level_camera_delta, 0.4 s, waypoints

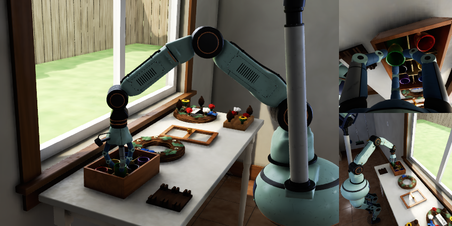R -150 614 1318, 4 100 3, -30 -1 95, 39, tips 0 -28 146, 23 13 146, -24 14 146. Base. Camera 716, 1 30 95, 100 -4 0

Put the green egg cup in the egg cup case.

R500533500500500500485t500508497i491494497m508494496 B500500500
